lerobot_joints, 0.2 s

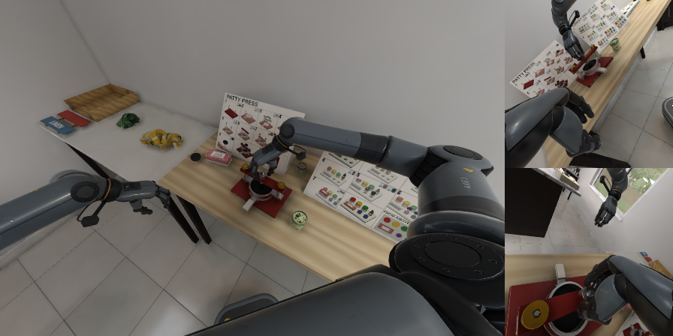R joints 46 69 -52 108 104 -57 -47, 531 -175 130, 1 0 -100, 11 99 0, 33, tips 17 22 124, 26 71 125, 6 71 124, -13 40 66. L joints 33 84 -47 122 101 -45 -35, 485 215 133, 1 -2 -100, -34 94 -2, 34, tips 17 -22 124, 26 -72 125, 6 -72 124, -13 -40 66. Torso joints 791. Base. Camera 126 -21 645, 65 -18 -74, -27 -96 0
{"right_j1.pos": 45.9, "right_j2.pos": 69.2, "right_j3.pos": -52.4, "right_j4.pos": 107.6, "right_j5.pos": 103.7, "right_j6.pos": -57.5, "right_j7.pos": -47.1, "right_grip.pos": 34, "right_thumb_x.pos": 17.0, "right_thumb_y.pos": 21.6, "right_thumb_z.pos": 123.7, "right_index_x.pos": 25.7, "right_index_y.pos": 71.2, "right_index_z.pos": 125.0, "right_middle_x.pos": 5.6, "right_middle_y.pos": 71.0, "right_middle_z.pos": 124.1, "right_ring_x.pos": -13.1, "right_ring_y.pos": 40.0, "right_ring_z.pos": 66.2, "left_j1.pos": 33.3, "left_j2.pos": 84.2, "left_j3.pos": -46.5, "left_j4.pos": 122.2, "left_j5.pos": 100.6, "left_j6.pos": -45.0, "left_j7.pos": -34.6, "left_grip.pos": 35, "left_thumb_x.pos": 16.9, "left_thumb_y.pos": -21.7, "left_thumb_z.pos": 123.5, "left_index_x.pos": 25.8, "left_index_y.pos": -71.8, "left_index_z.pos": 124.5, "left_middle_x.pos": 5.6, "left_middle_y.pos": -71.8, "left_middle_z.pos": 124.5, "left_ring_x.pos": -13.1, "left_ring_y.pos": -40.0, "left_ring_z.pos": 66.2, "t1.pos": 791.2, "forward.pos": 0.0, "left.pos": 0.0, "turn_left.pos": 0.0}

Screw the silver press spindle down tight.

{"right_j1.pos": 49.8, "right_j2.pos": 62.1, "right_j3.pos": -51.5, "right_j4.pos": 97.4, "right_j5.pos": 110.8, "right_j6.pos": -73.3, "right_j7.pos": -68.8, "right_grip.pos": 34, "right_thumb_x.pos": 17.3, "right_thumb_y.pos": 21.1, "right_thumb_z.pos": 123.8, "right_index_x.pos": 25.8, "right_index_y.pos": 71.1, "right_index_z.pos": 125.0, "right_middle_x.pos": 5.6, "right_middle_y.pos": 70.5, "right_middle_z.pos": 124.1, "right_ring_x.pos": -13.3, "right_ring_y.pos": 39.7, "right_ring_z.pos": 66.5, "left_j1.pos": 33.3, "left_j2.pos": 84.2, "left_j3.pos": -46.5, "left_j4.pos": 122.2, "left_j5.pos": 100.7, "left_j6.pos": -45.0, "left_j7.pos": -34.6, "left_grip.pos": 35, "left_thumb_x.pos": 16.9, "left_thumb_y.pos": -21.2, "left_thumb_z.pos": 123.5, "left_index_x.pos": 26.3, "left_index_y.pos": -71.8, "left_index_z.pos": 124.5, "left_middle_x.pos": 5.6, "left_middle_y.pos": -71.8, "left_middle_z.pos": 124.8, "left_ring_x.pos": -13.3, "left_ring_y.pos": -39.9, "left_ring_z.pos": 65.7, "t1.pos": 791.3, "forward.pos": 0.0, "left.pos": 0.0, "turn_left.pos": 0.0}
